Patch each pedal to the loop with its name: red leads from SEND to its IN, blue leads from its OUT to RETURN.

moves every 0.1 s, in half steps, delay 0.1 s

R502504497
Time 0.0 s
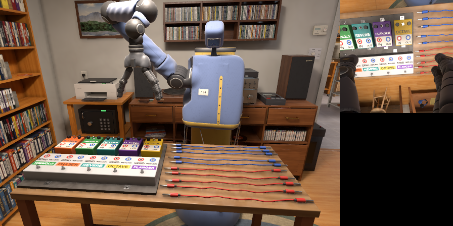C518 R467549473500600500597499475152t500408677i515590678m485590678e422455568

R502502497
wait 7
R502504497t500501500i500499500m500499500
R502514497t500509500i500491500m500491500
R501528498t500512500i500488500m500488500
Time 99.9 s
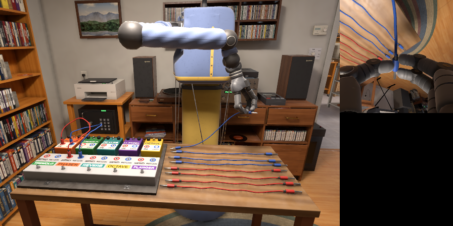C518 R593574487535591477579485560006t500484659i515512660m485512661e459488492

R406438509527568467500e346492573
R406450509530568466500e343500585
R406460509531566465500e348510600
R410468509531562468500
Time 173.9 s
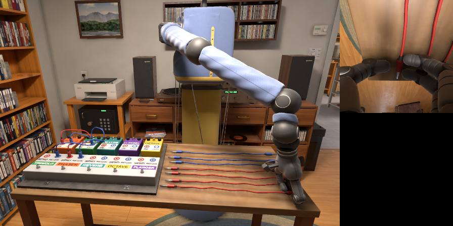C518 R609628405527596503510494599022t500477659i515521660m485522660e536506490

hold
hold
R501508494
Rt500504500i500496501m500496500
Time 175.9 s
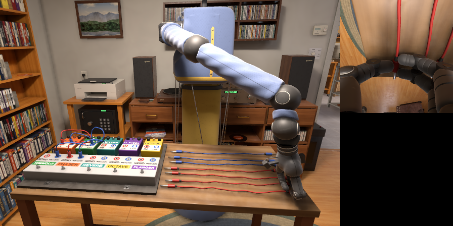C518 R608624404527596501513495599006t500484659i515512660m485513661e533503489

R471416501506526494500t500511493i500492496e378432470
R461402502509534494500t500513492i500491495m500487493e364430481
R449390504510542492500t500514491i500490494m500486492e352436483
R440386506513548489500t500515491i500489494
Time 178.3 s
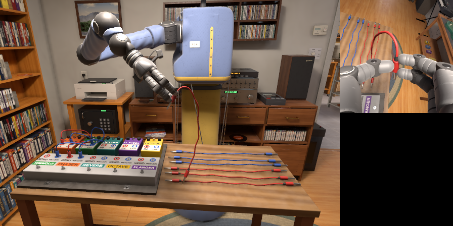C518 R503540422569565468487468406005t500484659i515512660m485513661e396508539

R446474505528530477500
R454474503523524481500
R467468501518518485500t500516490i500488493m500485492
R476464502513512489500
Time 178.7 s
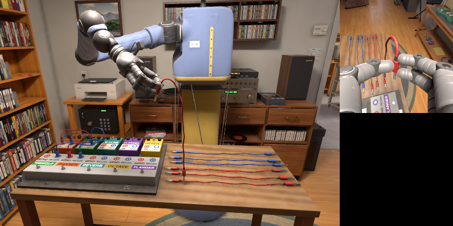C518 R489532425573559465460494408005t500484659i515512660m485513661e390509548

R489460507507506492500
R498458511t500514491m500486492
R502460515t500511493i500491495m500488494
R504466521500500500500
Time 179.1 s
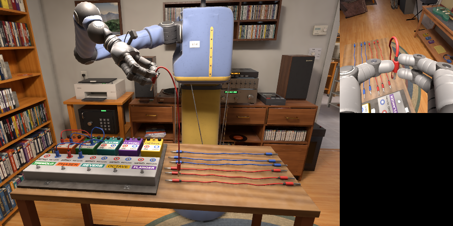C518 R487522427574557464456500410005t500484659i515512660m485513661e388507550

R504476524e471484541
R502486524
R497494524
R490502524
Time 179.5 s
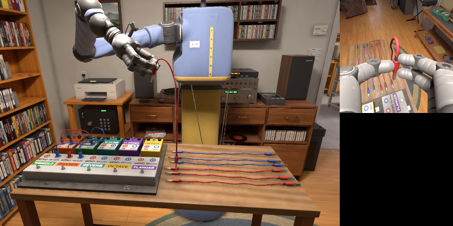C518 R487517433574557464456500410005t500484659i515512660m485513662e385504554

R477504526
R467506527
R456508527
R445510525
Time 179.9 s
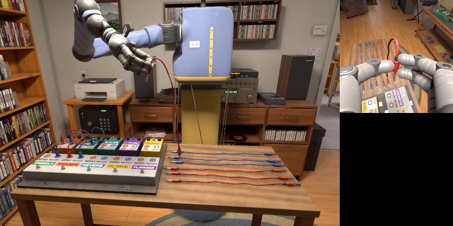C518 R481517439574557464456500410005t500484659i515512660m485513662e381504560

R434516521
R425522516
R412524510e465482577
R402526508e466478575
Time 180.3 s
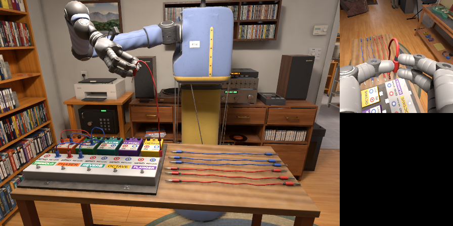C518 R466520445574557464456500410005t500484659i515512660m485513662e376504571

R388530507
R381534508
R376532507
R376536507t500512493
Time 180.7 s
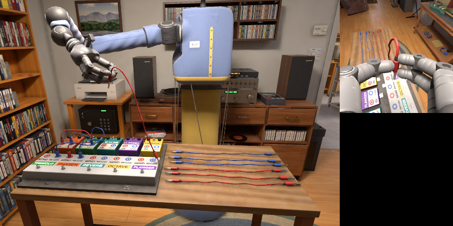C518 R441526447574557464456500410005t500484659i515512660m485513662e372501581

R381546503t500514492i500489494m500486492
R391560495500502500500t500515491i500488493m500485492e489488530
R402580485499504497500t500516490m500485491
R409594480497504493500
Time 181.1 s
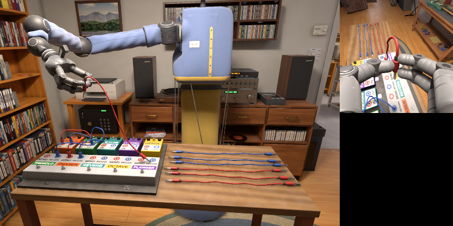C518 R416536448574556463456500410005t500485659i515512660m485513662e370499585

R413604478495506490500i500487493m500484491
R411602477492508486500
R410600483490510485500
R409596492489510484500
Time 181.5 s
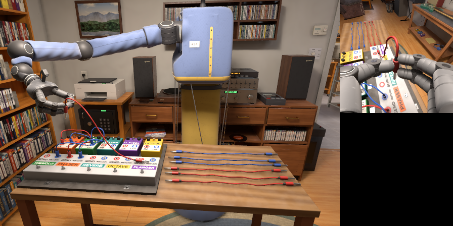C518 R398554445577548459453500412005t500485659i515512661m485513662e372504582

R407588511490510482500
R404578531491510483500e505512491
R408572540492508486500e509500482
R412570541493508489500t500515491i500488493m500485492e510500471
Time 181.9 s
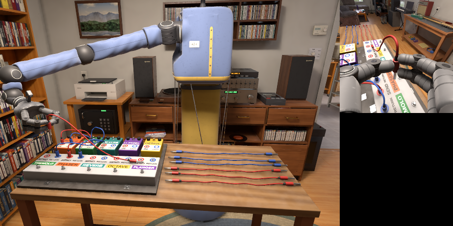C518 R375574449580533450447501415005t500485659i515512661m485513662e375510578

R434574535495506492500t500516490i500487492m500484491e510510480
R460578532496504495500
R483576525
R493568515501502498500
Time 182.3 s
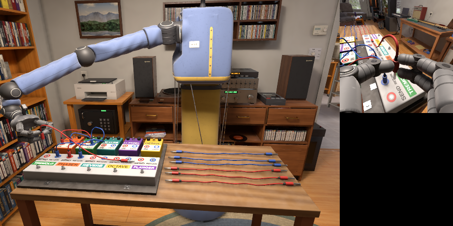C518 R361590457580526446444500417005t500485659i515512661m485513662e378512572

R500552507t500515491i500488493m500485492
R503538502t500512493i500491494m500488493
R503520499
hold
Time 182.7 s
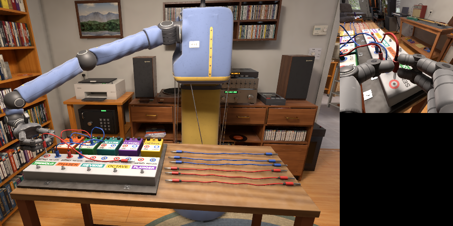C518 R360600459580526446444501417005t500484659i515512661m485513662e381518569

R505502499
hold
hold
R503508499497500501500
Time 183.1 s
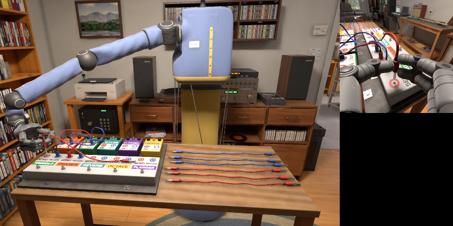C518 R360600459580526446444501417005t500484659i515512661m485513662e381518569

R502514501
R502512501497500501500
hold
hold
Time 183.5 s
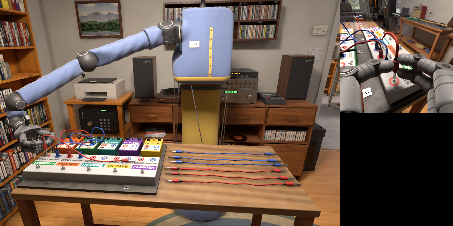C518 R360601460580525446444499417005t500484659i515512661m485513662e381520568

hold
hold
R504506500
R504510500501500503500
R503512499
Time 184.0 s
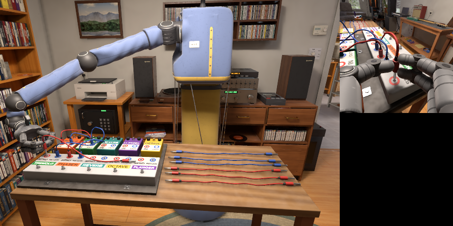C518 R360602460580525446444499417005t500484659i515512661m485513662e381520568

R503512499
R505516499
R505520499
R504524498
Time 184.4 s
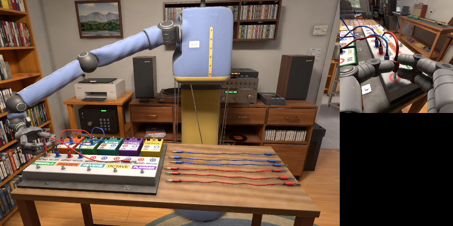C518 R360605460580526446444498417005t500484659i515512661m485513662e382521567

R503522499
R504516500t500513492i500490494m500487493
Rt500514491i500489493m500486492
Rt500516490i500488493m500485491
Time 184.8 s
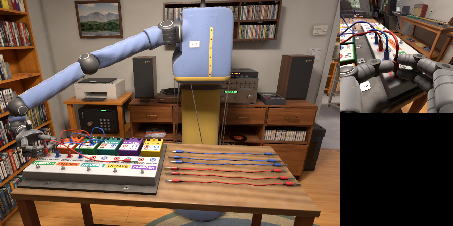C518 R360608460580526446444498417005t500484659i515512661m485513662e384523565

Rm500484491
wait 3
R505502499
Rt500512492i500491494m500489493
R504498498t500503496i500500497m500498496
R504494498502500501500t500496499i500507499m500506498
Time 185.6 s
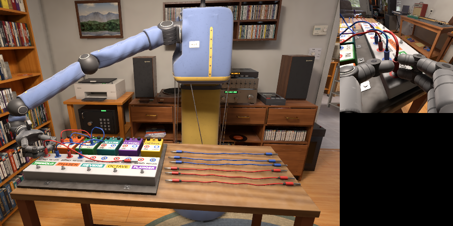C518 R360608460580526446444498417005t500484659i515512661m485513662e384523566

R508482495512502514500t500494500i500508500m500507499
R510472495521502527500t500493501i500508501m500507500
R514474497517500522500t500497500i500503500m500503500
R516488496508498510500i500501500
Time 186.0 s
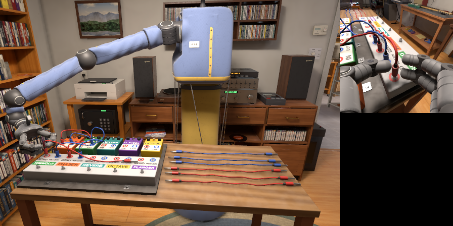C518 R361604459575540448443499418019t500479659i515520660m485519660e379517571

hold
hold
hold
Rt500504500i500496500m500496500
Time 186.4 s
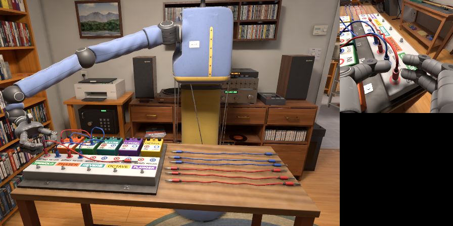C518 R362603458575542449444500417019t500479658i515520660m485520660e378515573

Rt500505500i500495500m500495500
Ri500495500m500495500
Rt500503501i500495500m500495500
R505502499t500503501i500495500m500495500
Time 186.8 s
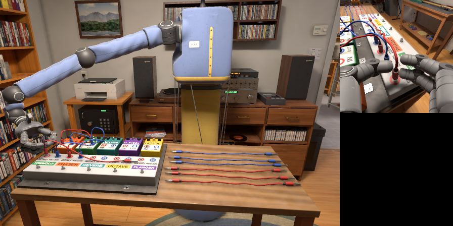C518 R362603459575542449444500417010t500483658i515515660m485515660e378514572

Rt500503500i500495500m500501500
Rt500504500i500495500m500501500
Rt500499499i500495500
Ri500495500
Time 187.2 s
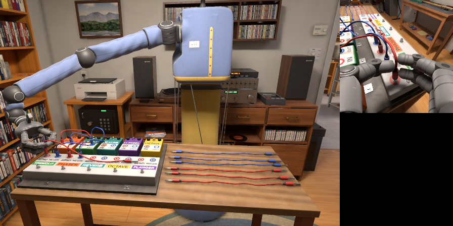C518 R362603459575542449444500417004t500486659i515510660m485515661e378514573

Ri500495500
Rt500501500i500498500
Rt500508496i500495496m500493496
Rt500516491i500489492m500487493
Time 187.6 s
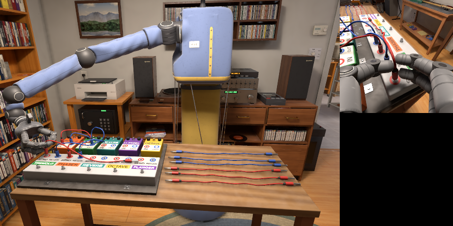C518 R362603459575542449444500417004t500484658i515506661m485515660e378514572

Rt500520487i500485490m500483491
hold
R505504499
Rt500517489i500486492m500483491
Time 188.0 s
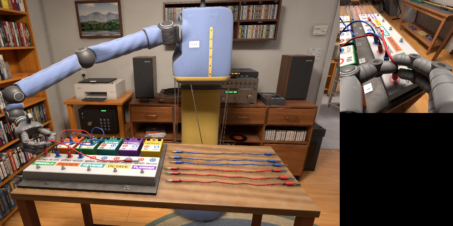C518 R362603458575542449444500417000t500489657i515504658m485514660e378515572

R506508501
R508510502
R510516503m500482491
R511522504
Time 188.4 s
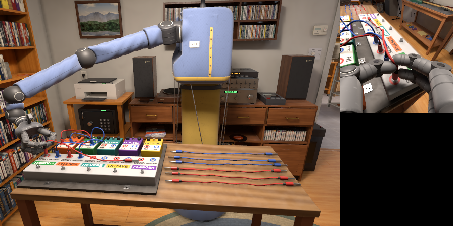C518 R362603458575542449444499417000t500489657i515503658m485514660e378515573

R510528503
R510528503
R511528502t500517489
R511528502
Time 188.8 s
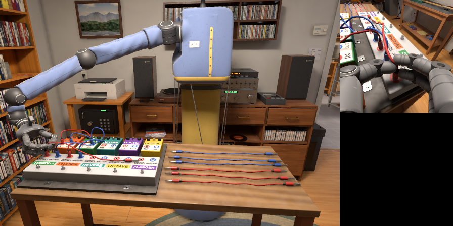C518 R362606459575542449444498417000t500489657i515503658m485514660e379516572

R511528502
hold
hold
R508520502t500514491i500491494m500484492
R508514502t500504497i500503499m500493496
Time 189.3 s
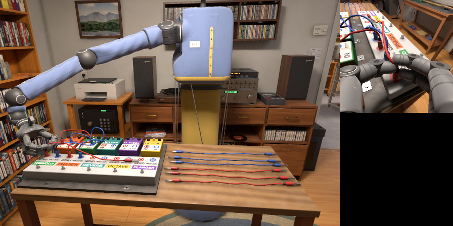C518 R362607459574543449444498417000t500489656i515501657m485515660e379517571

R510510503t500492502i500516502m500503500
R508504502t500487503i500520503m500507500
R498496508t500486504i500520504m500506501
R488484512500500500500t500493502i500513502m500505501
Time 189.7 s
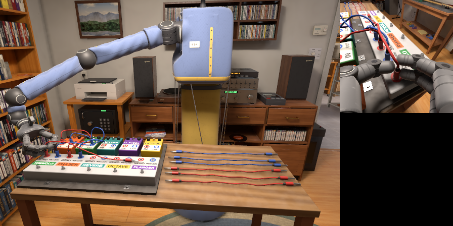C518 R362607459575543449444499417010t500483657i515513659m485519660e379517572

R481472516497496505500t500498500i500503500m500502500
R478458517492492509500m500500499
R484440511481486519500m500499500
R495428504474480528500t500501500i500498500
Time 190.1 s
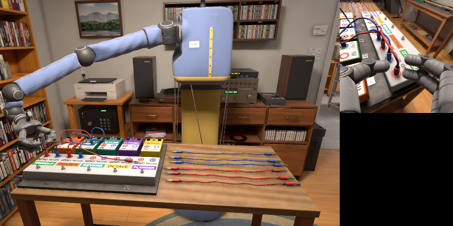C518 R358601462575544450446495416024t500476659i515523660m485522660e376511575

R499412502469472535500e475426529
R499402502466466540500e485426510
R500402500467466539500e488436500
R502412501469466535500e494442499
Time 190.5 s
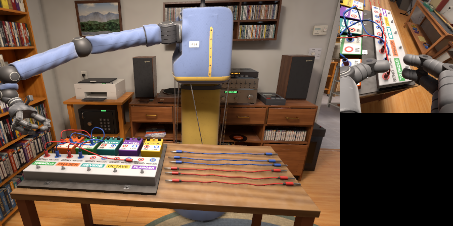C518 R356582463572552453469464412022t500477659i515522660m485522660e371497582

R504416500470464534500
R512418500469462535500
R532438494468458537500
R558472489470456538500
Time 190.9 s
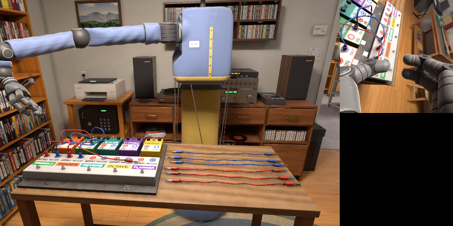C518 R356563464568560458504440420022t500477659i515521660m485522660e369484584

R581500481468454537500
R596518481469452535500
R604526479470452534500
R608530476470450534500
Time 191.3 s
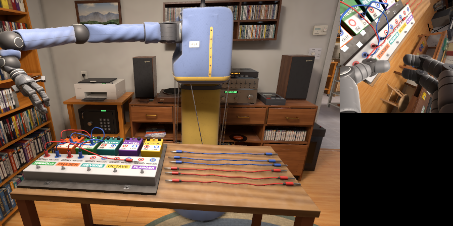C518 R371561461562570465546431444022t500477659i515521660m485522660e368479588

R605530477471448532500
R608528476471446532500
R606528475472446530500
R607528478474444528500
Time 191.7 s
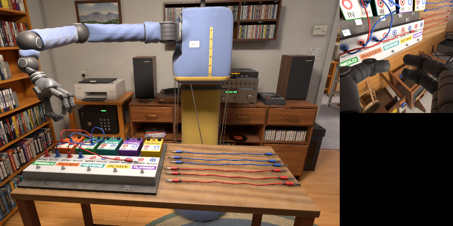C518 R394567456556578472577439483022t500477659i515521660m485522660e369478584

R607528478476444528500e508488472
R605528477477442526500e513486463
R606526475477440526500e516484458
R606528475480440525500
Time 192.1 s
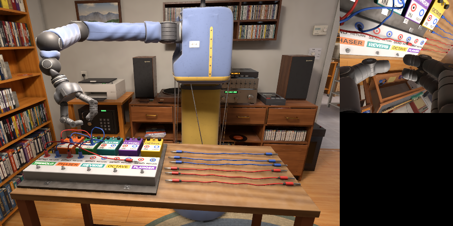C518 R413572453550584479586455522022t500477659i515521660m485522660e373476574

R605528477481440524500
R604534479482438522500
R594540480484438518500
R581550481486438520500e534492444
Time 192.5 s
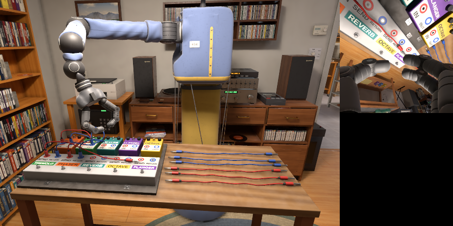C518 R438579447540591487569479570022t500477659i515521660m485522660e380474558

R565566485487438518500e535492446
R547576488488438516500
R528580492490444513500
R519576495493452512500
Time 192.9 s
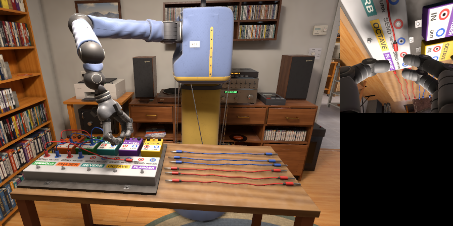C518 R452592444532595496531494595022t500477659i515521660m485522660e391472541

R512558496495464509500
R509540496497476505500
R505526496498488503500
R501514498499496502500
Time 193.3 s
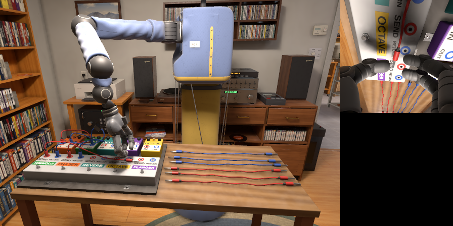C518 R455604444527596500503499600022t500477659i515521660m485522660e398475533

hold
hold
R502502497
R502506497500502500500
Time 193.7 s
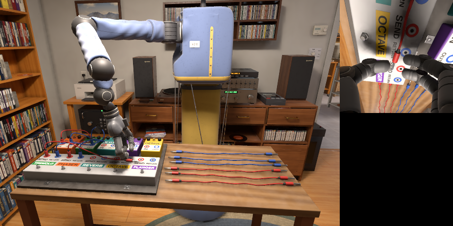C518 R455606444526596500501499600022t500477659i515521660m485522660e398476532

R502510497500508500500
R503516499499516502500
R503522499499524502500
R503524499500524500500
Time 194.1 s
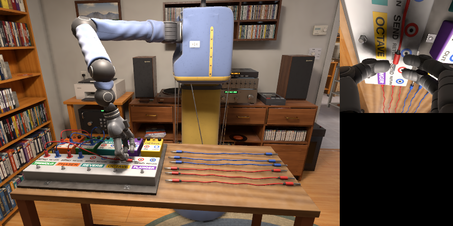C518 R455607444526597498507500600022t500477659i515521660m485522660e397477533

R503524499498518499500
R503524499497510501500e479508523
R504524498
R503518495
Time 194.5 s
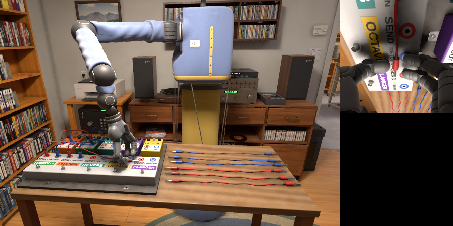C518 R456612444525597494521501598022t500477659i515521660m485522660e395481535

hold
R501504498500500500500
hold
Ri500501501
Rt500504500i500496501m500495500
hold
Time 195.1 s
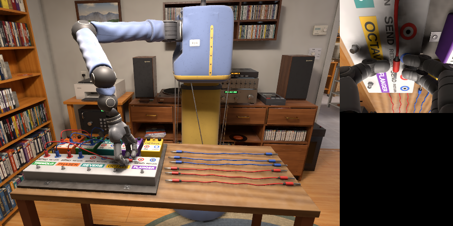C518 R456613444525597494521501598021t500477659i515521659m485522660e396482535

Rt500505500i500496501m500495500
Rt500504500i500501501m500495500
R500506496t500503500m500495500
Rt500503500m500495500
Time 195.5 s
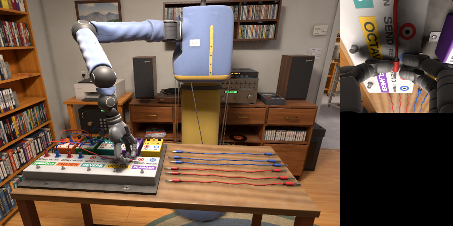C518 R456613444525597494521501598012t500483659i515519660m485515660e396482535

Rt500503500i500501500m500495500
Rt500499499i500499500m500499499
Rt500504496i500495498m500495496
Rt500510494i500491497m500491494
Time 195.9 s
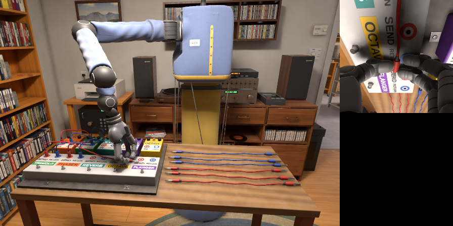C518 R456613444525597494521501598010t500484659i515520659m485513661e396482535

Rt500514492i500488495m500488493
Rt500511494i500493497m500488493
R501494498t500513493i500492497m500486493
R501478498t500510495i500495498m500488494
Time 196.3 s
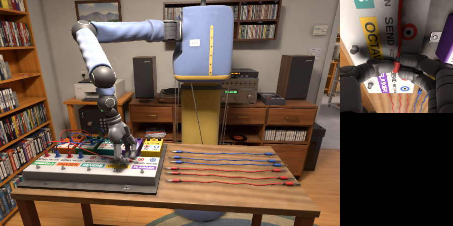C518 R455613444525597494521501598007t500485658i515515658m485514661e396482535

R501464498501506498500t500509495i500496498
R497458501505518496500
R492454502507532492500
R490452505511544490500
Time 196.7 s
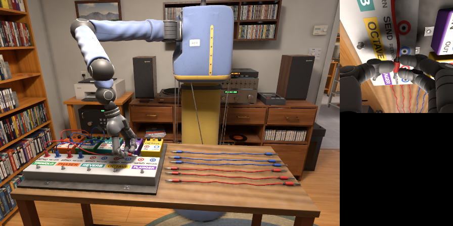C518 R455605445527596493530499595006t500485658i515515658m485514661e394479537

R487448506513554487500
R487444506515560483500t500510494i500495497m500487493e454494568
R485442510518562483500t500511493i500494496m500486492e454492568
R483442509518562483500t500513492i500493496m500485491e455498571
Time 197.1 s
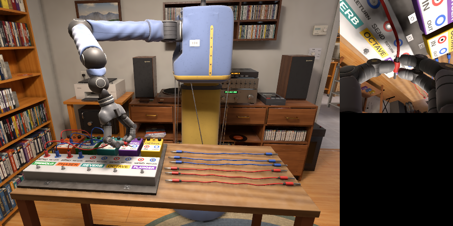C518 R452595446532594490561488579006t500485658i515515658m485514661e387478546

R478450513519560481500
R471458517521560480500t500514492i500491496m500483491
R462464521522560478500
R456472527524560479500e457506586
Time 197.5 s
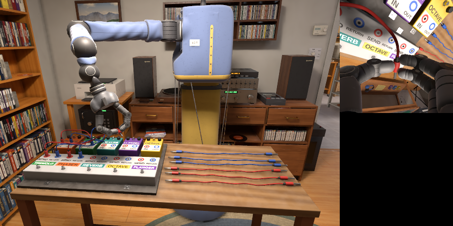C518 R446581450540590485587467536006t500485659i515514659m485514661e380478558

R453480532525558478500e460502590
R451480531525558478500
R448482532528558477500
R450484533528556477500
